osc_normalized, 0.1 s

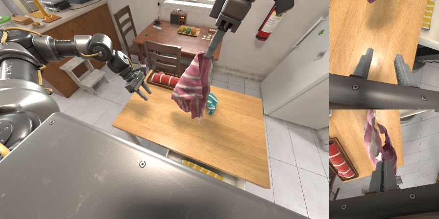R 465 20 1334, -14 18 -97, -99 -1 14, 2. L 444 259 1053, 1 -57 -82, -100 -8 5, 41. Base. Camera 115 26 1520, 50 20 -84, 37 -93 0

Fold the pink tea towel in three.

[0.025, -0.003, -0.007, -0.009, 0.004, -0.064, 0.98, 0.001, -0.002, 0.012, -0.013, -0.005, 0.028, 0.26, 0.000, 0.000, 0.000]
